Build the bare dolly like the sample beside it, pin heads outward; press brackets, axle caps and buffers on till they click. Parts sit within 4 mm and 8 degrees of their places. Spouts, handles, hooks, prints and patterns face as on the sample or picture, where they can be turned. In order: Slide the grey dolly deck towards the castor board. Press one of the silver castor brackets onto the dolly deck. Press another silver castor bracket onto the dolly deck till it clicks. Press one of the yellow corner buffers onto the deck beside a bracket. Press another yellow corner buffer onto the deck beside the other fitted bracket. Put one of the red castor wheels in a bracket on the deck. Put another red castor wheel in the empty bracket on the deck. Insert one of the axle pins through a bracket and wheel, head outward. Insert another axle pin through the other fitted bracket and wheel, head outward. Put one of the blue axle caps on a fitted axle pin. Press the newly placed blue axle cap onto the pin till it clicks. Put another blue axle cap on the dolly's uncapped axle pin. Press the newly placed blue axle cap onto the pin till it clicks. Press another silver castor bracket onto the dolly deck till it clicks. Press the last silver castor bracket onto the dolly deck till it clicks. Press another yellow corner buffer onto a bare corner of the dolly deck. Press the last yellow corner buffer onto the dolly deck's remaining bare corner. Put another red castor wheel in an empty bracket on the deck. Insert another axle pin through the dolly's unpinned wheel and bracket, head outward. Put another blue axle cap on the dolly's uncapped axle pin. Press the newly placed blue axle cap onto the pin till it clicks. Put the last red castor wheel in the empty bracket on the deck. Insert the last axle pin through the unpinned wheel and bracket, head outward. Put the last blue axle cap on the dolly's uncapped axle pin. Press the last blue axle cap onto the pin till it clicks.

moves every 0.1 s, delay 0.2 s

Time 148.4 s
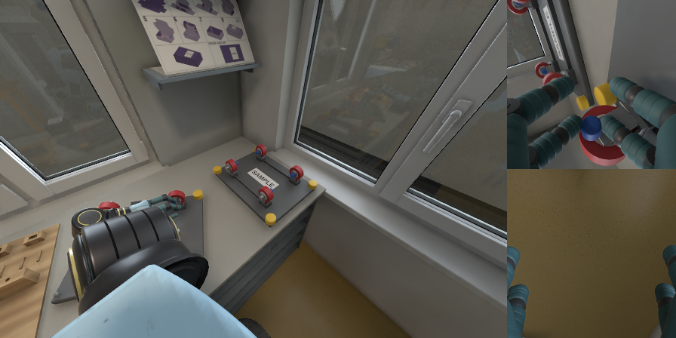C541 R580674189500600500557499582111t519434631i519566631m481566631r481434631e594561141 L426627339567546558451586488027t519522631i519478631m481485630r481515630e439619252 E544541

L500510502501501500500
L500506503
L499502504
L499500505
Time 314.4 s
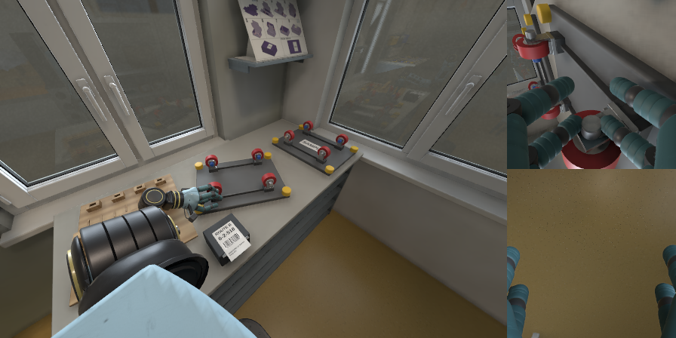C541 R580674189500600500557499582111t519434631i519566631m481566631r481434631e594561141 L460632354574549546452586487028t519522631i519478631m481485630r481515630e442621258 E544541

L500499500t500505500i500495500m500496500r500504500
L500495500t500511500i500489500m500486500r500515500
L499489499t500520500i500480500m500474500r500526500
L496479497499500501500t500515500m500478501e496500504
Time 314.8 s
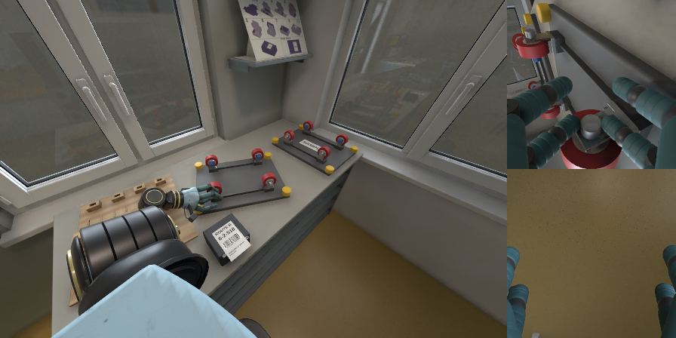C541 R580674189500600500557500582111t519434631i519566631m481566631r481434631e594561141 L460631354574549546451586487034t519526631i519476631m481481631r481518630e442621258 E544541

L490469496498499503500m500486500r500514500
L477465494496498506500r500506500
L463467493493498510500
L448475492491497514500
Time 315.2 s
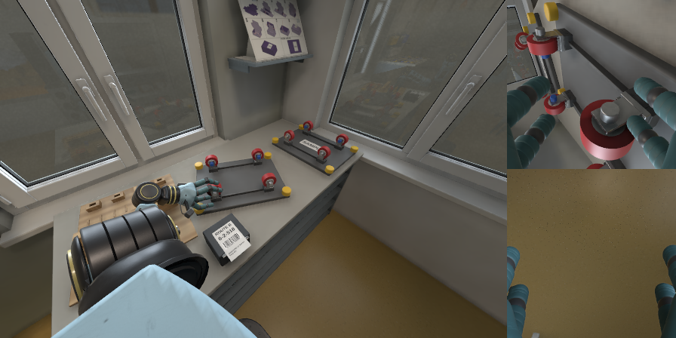C541 R580674189500600500557500582111t519434631i519566631m481566631r481434631e593561141 L458624353572551546449585485068t519542631i519458631m481459631r481541631e440621259 E544541

L437485492489496517500e447474506
L430493491487496518500e442465499
L428498490487496519500e443458495
L427501490487496519500e453460497
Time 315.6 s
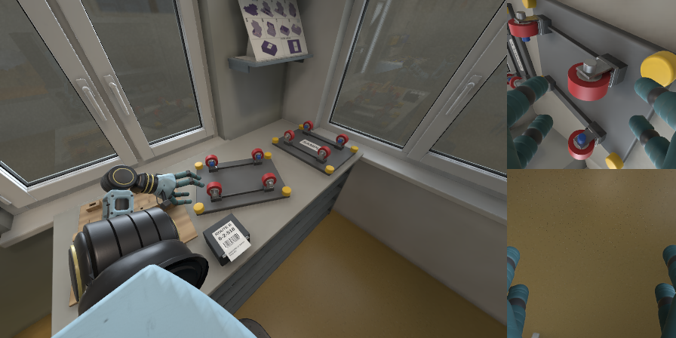C541 R580674189500600500557500582111t519434631i519566631m481566631r481434631e594561141 L436616350558571541435570471069t519542631i519457631m481457631r481542631e421612262 E544541

L426504490487496519500
L425505490487496518500
L425507490487496518500
L426508490487496517500
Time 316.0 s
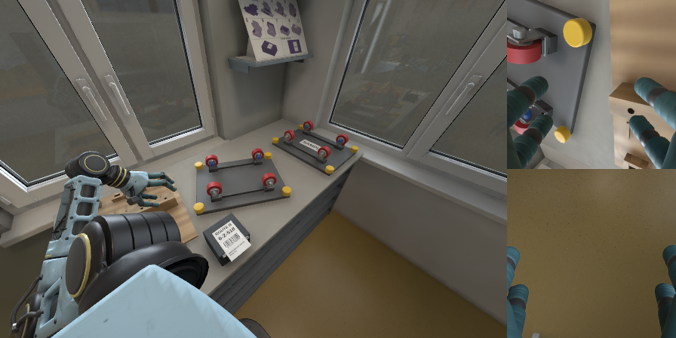C541 R580674189500600500557499582111t519434631i519566631m481566631r481434631e594561141 L410617346539587530423549459069t519542631i519457631m481457631r481542631e407599262 E544541

L426508490487496517500e482474511
L427509490488497516500e485476513
L429512490488497516500
L432519490489497515500
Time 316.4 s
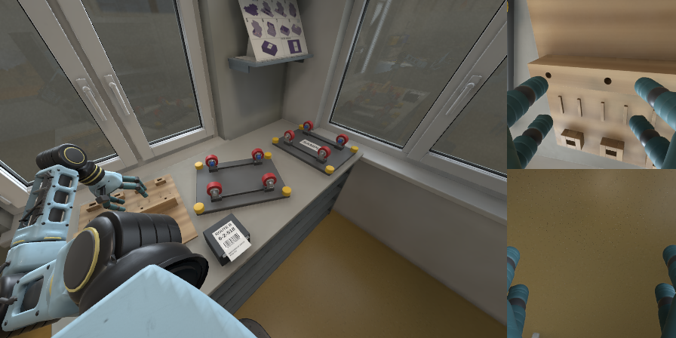C541 R580674189500600500557499582111t519434631i519566631m481566631r481434631e594561141 L386619343523596519418529450069t519542631i519457631m481457631r481542631e401592265 E544541

L437526491489497514500e493487517
L447535492491497511500e499498519
L459540494493498509500
L473537495495499506500
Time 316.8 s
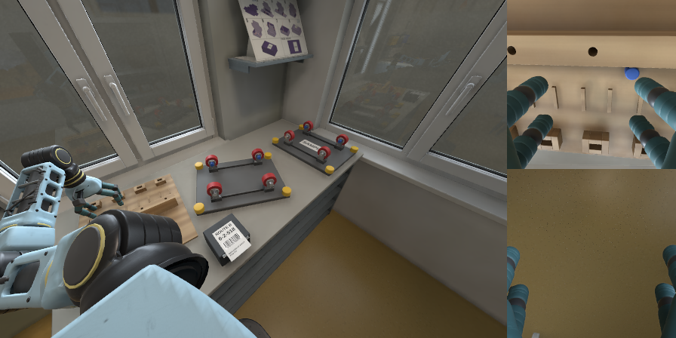C541 R580674189500600500557499582111t519434631i519566631m481566631r481434631e594561141 L363626340507600506417509445069t519542631i519457631m481457631r481542631e397585270 E544541

L485528497
L493516498
L498507499500500502500
hold
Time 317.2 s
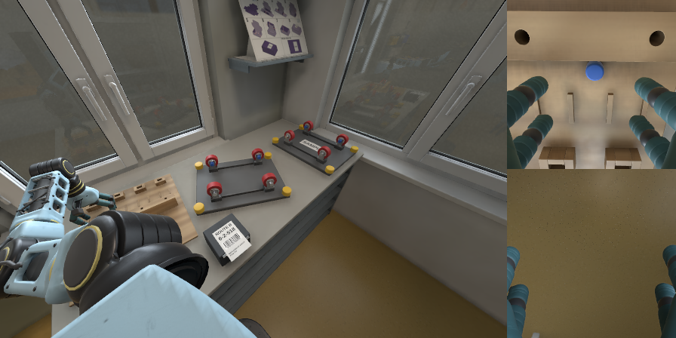C541 R580674188500600500557499582111t519434631i519566631m481566631r481434631e594561141 L354638338501600500417501444069t519542631i519457631m481457631r481542631e397585276 E544541

hold
hold
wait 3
L500499499
hold
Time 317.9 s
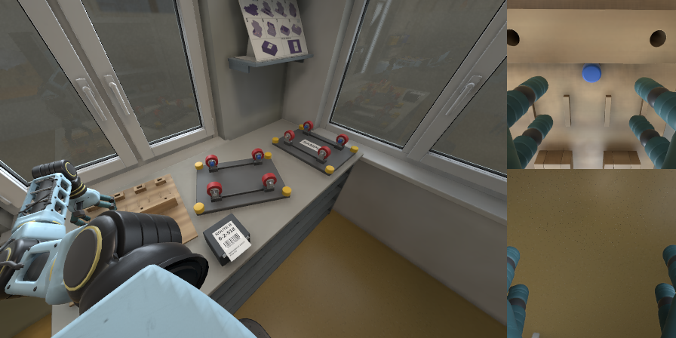C541 R580674189500600500557499582111t519434631i519566631m481566631r481434631e594561141 L353639338500600500417500444069t519542631i519457631m481457631r481542631e398586276 E544541

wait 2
L501504499
L502508499
L502514499499499500500
L501516500
L501514500
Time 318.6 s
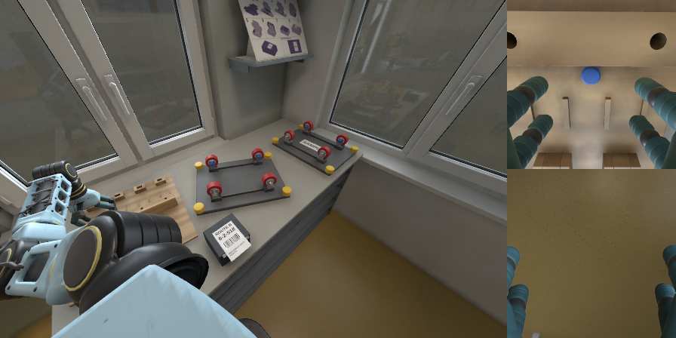C541 R580674189500600500557499582111t519434631i519566631m481566631r481434631e594561141 L353640338500600500417500444069t519542631i519457631m481457631r481542631e398586275 E544541

L500509500
hold
hold
L501500500
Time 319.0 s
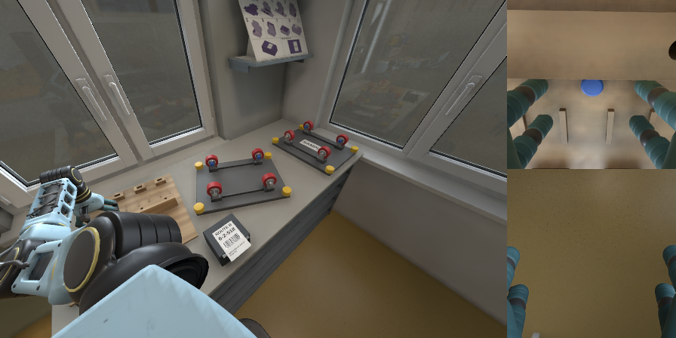C541 R580674188500600500557499582111t519434631i519566631m481566631r481434631e594561141 L353645338500600499418500443069t519542631i519457631m481457631r481542631e399587276 E544541

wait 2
Lt500492500i500507500
Lt500485500i500511500
Lt500486501i500511500
Lt500488500i500511499
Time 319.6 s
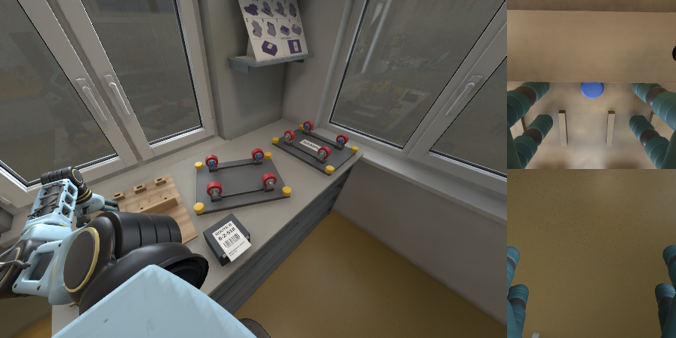C541 R580674189500600500557499582111t519434631i519566631m481566631r481434631e594561141 L353646338500600500418500443062t519538631i519460631m481457631r481542631e399588276 E544541

Lt500488500i500511499
Lt500488499i500511498
Li500511498
Li500511497
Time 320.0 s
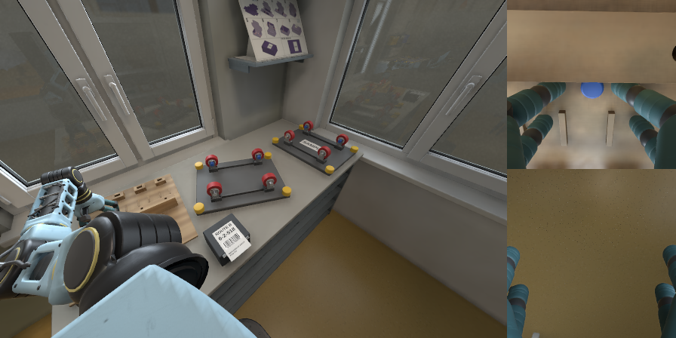C541 R580674189500600500557499582111t519434631i519566631m481566631r481434631e594561141 L353646338500600500418500443028t519519631i519475630m481457631r481542631e399588276 E544541

Lt500499500i500511497
Li500510497
Li500510496
Lt500498500i500510496
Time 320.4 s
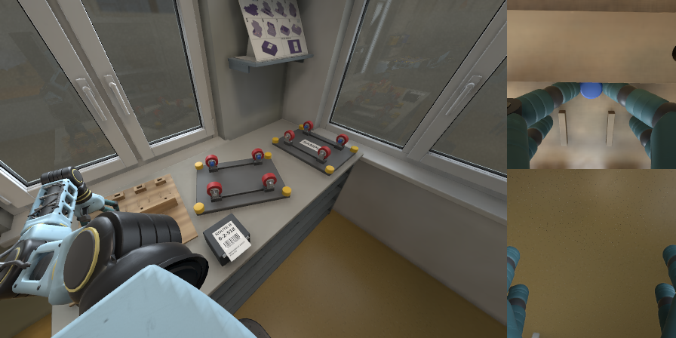C541 R580674189500600500557499582111t519434631i519566631m481566631r481434631e594561141 L353646338500600500418500443015t519516631i519484628m481457631r481542631e399588276 E544541

Lt500496499i500510496
Lt500493498i500510495
Lt500491497
Lt500488496
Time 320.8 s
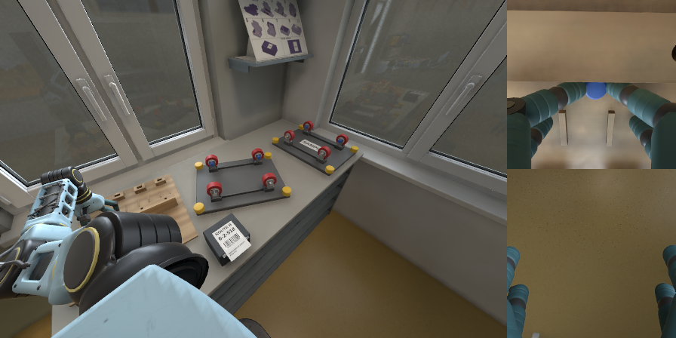C541 R580674189500600500557499582111t519434631i519566631m481566631r481434631e594561141 L353646338500600500418500443013t519518632i519489627m481457631r481542631e399588276 E544541

hold
hold
hold
hold
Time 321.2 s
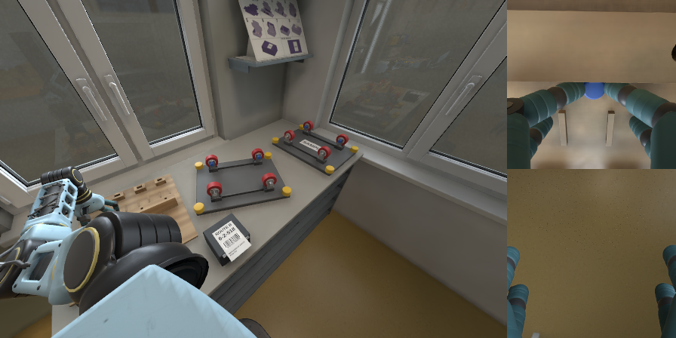C541 R580674189500600500557499582111t519434631i519566631m481566631r481434631e594561141 L353646338500600500418500443013t519516632i519487627m481457631r481542631e399588276 E544541

hold
L500495500
L500489500
L500478500
L501469499501500500500
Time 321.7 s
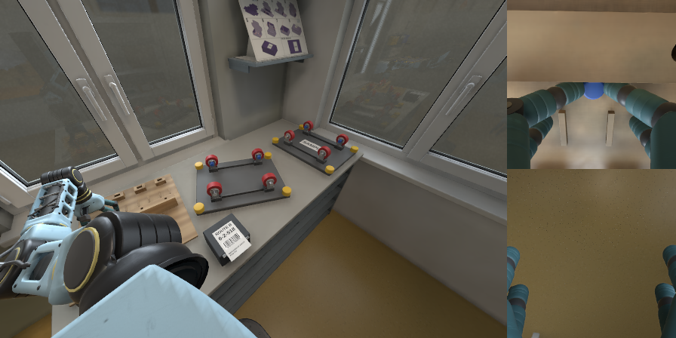C541 R580674189500600500557499582111t519434631i519566631m481566631r481434631e594561141 L353645338500600499418500443013t519516631i519487627m481457631r481542631e399588276 E544541

L506462498501498499500
L513460498501495499500
L527466495500489500500
L542475493500482500500
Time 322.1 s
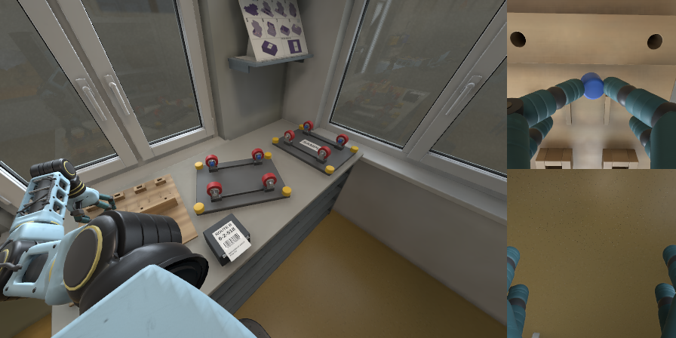C541 R580674188500600500557499582111t519434631i519566631m481566631r481434631e594561141 L354636338500600500418500443013t519516631i519487627m481457631r481542631e397585275 E544541

L557487490499476500500
L566496489500471499500
L571503488500469499500e519528479
L572508488500469498500e518522479
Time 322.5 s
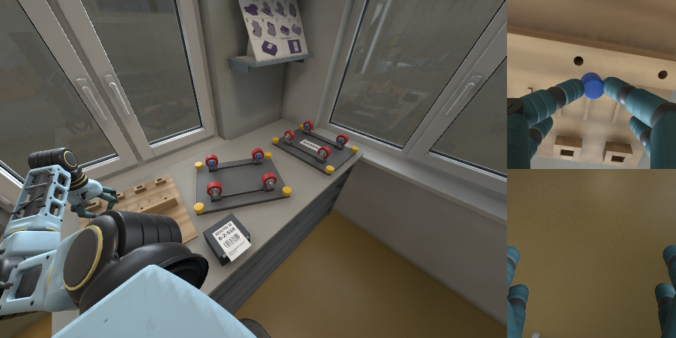C541 R580674189500600500557499582111t519434631i519566631m481566631r481434631e594561141 L367626336499600501430500429013t519516631i519487627m481457631r481542631e399588268 E544541

L567518489499471498500e514515478
L559529490499475498500e513512479
L546538492500480498500e514513482
L534540494500486498500
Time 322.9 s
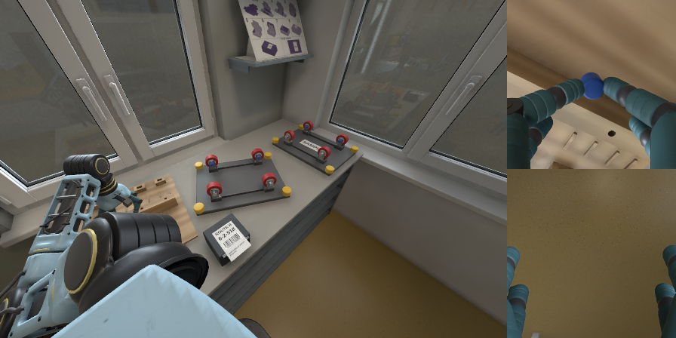C541 R580674189500600500557499582111t519434631i519566631m481566631r481434631e594561141 L391628332498600501461500408013t519516631i519487627m481457631r481542631e405597260 E544541

L521534497500491498500
L511525498
L504515500
L501508500
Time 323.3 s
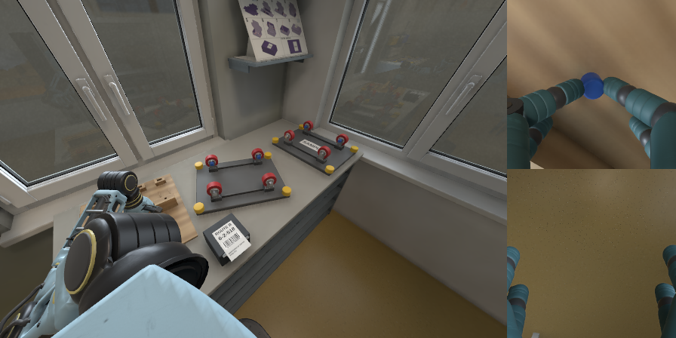C541 R580674189500600500557499582111t519434631i519566631m481566631r481434631e594561141 L404641329499600500480500402013t519516631i519487627m481457631r481542631e410601255 E544541

hold
L500501500
hold
hold
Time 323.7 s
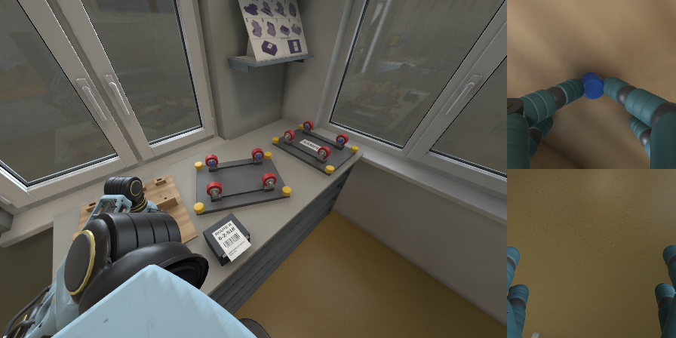C541 R580674189500600500557499582111t519434631i519566631m481566631r481434631e594561141 L405645329500600500481500402013t519516631i519487627m481457631r481542631e411602254 E544541

L500501500t500499500i500505498
Lt500499500i500499500
Lt500502500i500498500m500498500r500502500
L500499500t500504499i500496500m500495500r500505500
L500496500500499500500t500517499i500485502m500489500r500511500
L500491500501498499500t500529499i500472503m500483500r500517500
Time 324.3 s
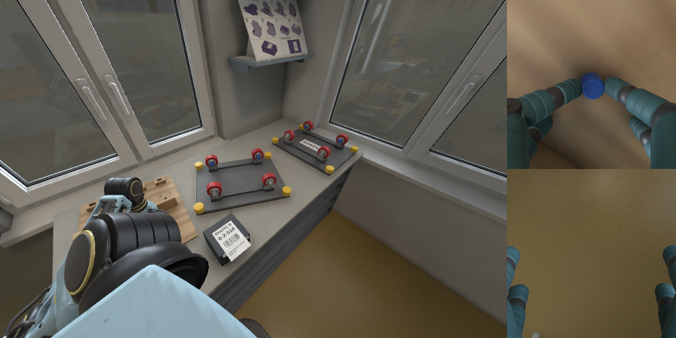C541 R580674189500600500557499582111t519434631i519566631m481566631r481434631e594561141 L405646329500600500481500402016t519517632i519485627m481457631r481543631e411602254 E544541

L501486499504495495500t500523500i500475504m500489500r500511500
L501483499506492490500i500483502m500497500r500503500
L502484498509487483500t500503500m500504500r500495500
L502487498512482477500m500508500r500492500e513505485
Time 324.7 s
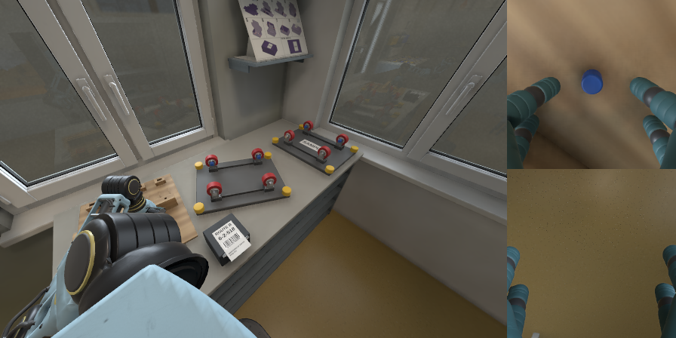C541 R580674189500600500557500582111t519434631i519566631m481566631r481434631e594561141 L406642329504600503485504401067t519544631i519460631m481442631r481557631e412603253 E544541

L502491498513479472500i500498500m500509500r500491500e516507483
L502493498512478469500m500508500r500492500e519510486
L503495498511478466500e518510489
L504497498510479464500e516507490
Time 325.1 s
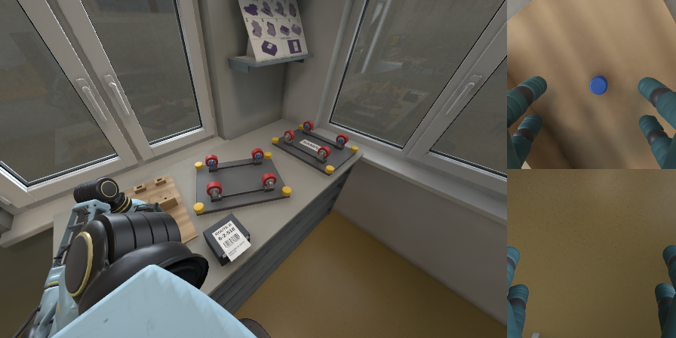C541 R580674189500600500557499582111t519434631i519566631m481566631r481434631e594561141 L407638329525595517505517402073t519545631i519456631m481449631r481550631e415605249 E544541

L504498498508481463500
L503499498506483463500
L503500499504485465500
L503502499503488469500
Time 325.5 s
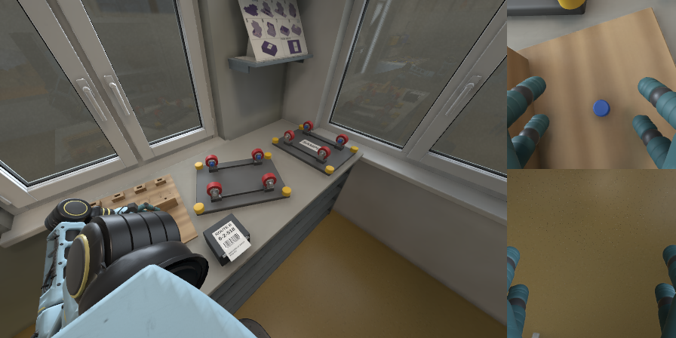C541 R580674189500600500557499582111t519434631i519566631m481566631r481434631e594561141 L409636329558570541542517411074t519545631i519455631m481454631r481545631e423609246 E544541

L503502499502492476500
L502502499502495484500e503503500
hold
L501501500500499497500
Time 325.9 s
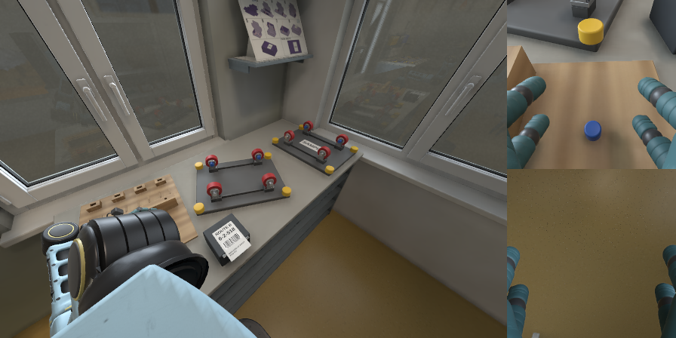C541 R580674189500600500557499582111t519434631i519566631m481566631r481434631e594561141 L410636328572547552557504418074t519545631i519455631m481454631r481545631e426612248 E544541

hold
hold
hold
hold
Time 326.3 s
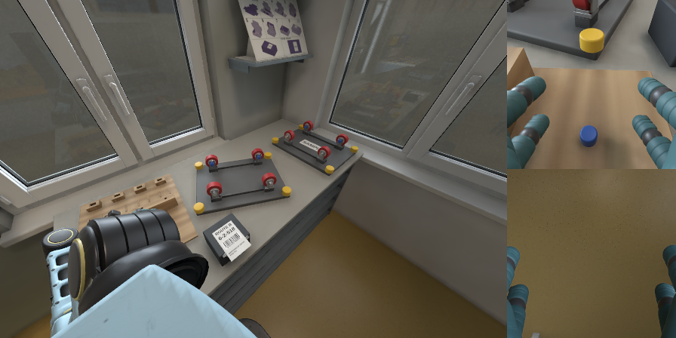C541 R580674189500600500557499582111t519434631i519566631m481566631r481434631e594561141 L410636328574541554559500419074t519545631i519455631m481454631r481545631e426612247 E544541

L499501500t500489500i500512500m500511500r500489500
hold
L499503501t500489500i500512500m500511500r500489500
L500503501t500488500i500512500m500511500r500488500
L500504502t500488500i500512500m500512500r500488500
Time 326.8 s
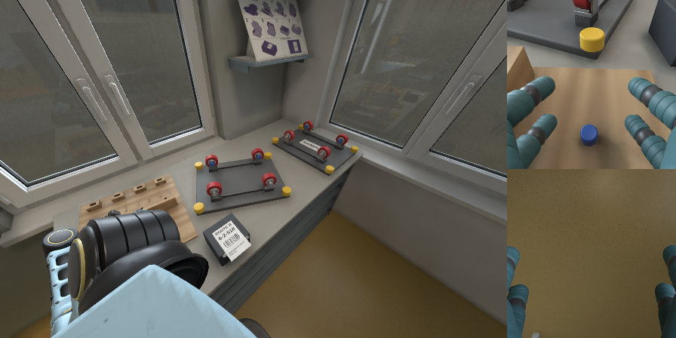C541 R580674189500600500557499582111t519434631i519566631m481566631r481434631e594561141 L410636328574541554559500419053t519535631i519466631m481464632r481536631e426612248 E544541

L500505501t500494500i500505500m500512500r500489500
L500510501t500495500i500506500m500506500r500494500
L500514501t500497499i500503499m500503499r500497499
L500515501t500492498i500510497m500508497r500492497
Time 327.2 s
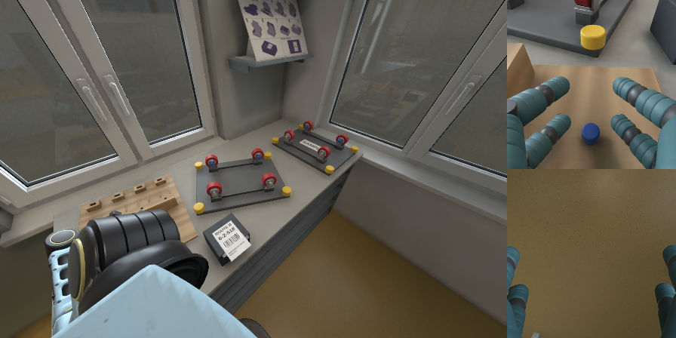C541 R580674189500600500557499582111t519434631i519566631m481566631r481434631e594561141 L410638329574541554559500419033t519524631i519475631m481476632r481523631e426612248 E544541

L500511500t500499500i500502500m500502500r500499500
L500506500
Li500497501m500498501
L500501500
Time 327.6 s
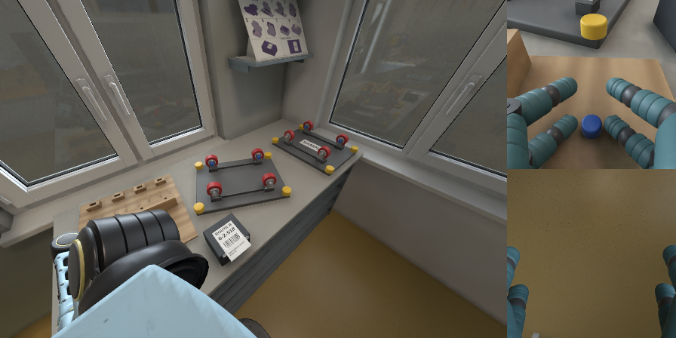C541 R580674189500600500557499582111t519434631i519566631m481566631r481434631e594561141 L410642329574541554559500419025t519521631i519480631m481479631r481521631e426612249 E544541

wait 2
Lm500506500r500493500
Lm500511497r500489497
Lm500511497r500489497
Lm500511496r500489496
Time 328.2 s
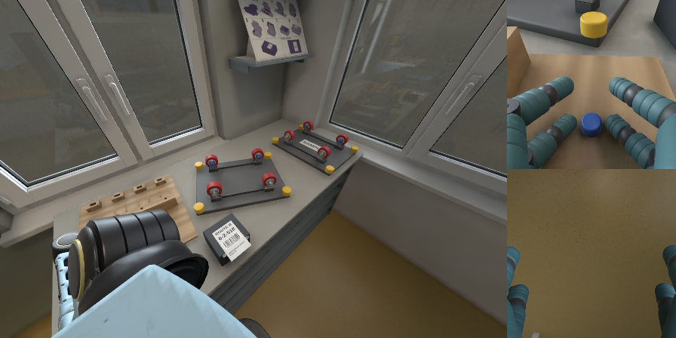C541 R580674189500600500557499582111t519434631i519566631m481566631r481434631e594561141 L410643329574541554559500419027t519522631i519478631m481481631r481519631e426613249 E544541

Lm500511496r500489496
hold
Lr500490496
hold
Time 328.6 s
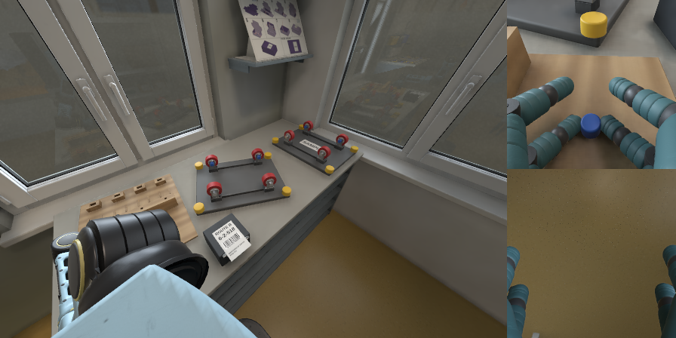C541 R580674189500600500557499582111t519434631i519566631m481566631r481434631e594561141 L410643329574541554559500419027t519522631i519478631m481485630r481515630e426613249 E544541

hold
L500495501
L502489503498500499500
L507480509493500497500
L514474518486500495500
L523471529476500493500
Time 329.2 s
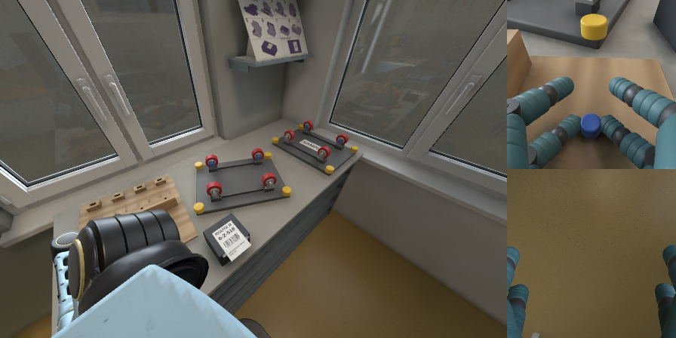C541 R580674189500600500557499582111t519434631i519566631m481566631r481434631e594561141 L410641329574541553559499419027t519522631i519478631m481485630r481515630e426612249 E544541

L530472538468500492500
L535474544463499492500
L537477546461497493500
L538479547460496495500
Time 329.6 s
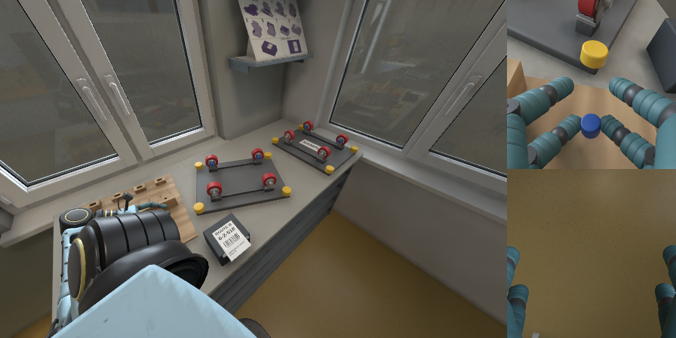C541 R580674189500600500557499582111t519434631i519566631m481566631r481434631e594561141 L417632338577548542558475422027t519522631i519478631m481485630r481515630e421610254 E544541

L538479547459495497500e474476559
L538479548459494500500e475467564
L539480548459494502500e483463569
L539485547460494504500
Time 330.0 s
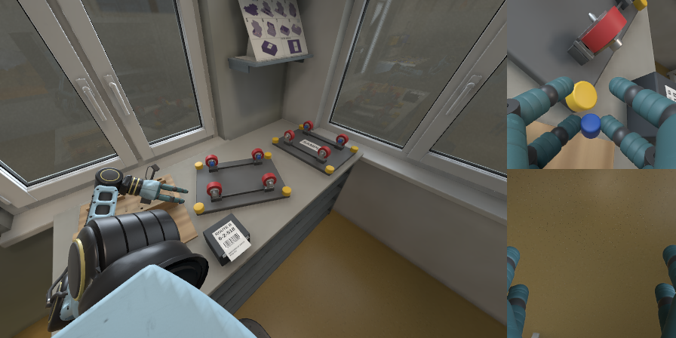C541 R580674189500600500557499582111t519434631i519566631m481566631r481434631e594561141 L431624354580557518557438447027t519522631i519478631m481485630r481515630e411605272 E544541

L539492546461493506500
L535505542465493507500
L530516537470493508500
L520520528478494507500
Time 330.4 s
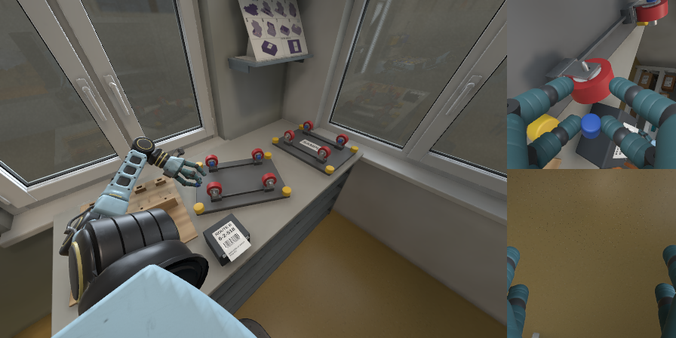C541 R580674188500600500557500582111t519434631i519566631m481566631r481434631e594561140 L445619369577563492562422487027t519522631i519478631m481485630r481515630e408592298 E544541

L511517519486496506500
L504510510
L501504504498499502500
hold
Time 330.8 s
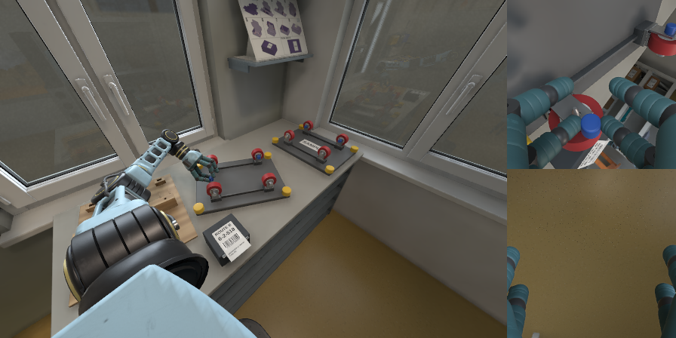C541 R580674188500600500557500582111t519434631i519566631m481566631r481434631e594561140 L453625380573564476568428515027t519522631i519478631m481485630r481515630e417583316 E544541

hold
hold
L500502499
L500505499
L501510499499500500500
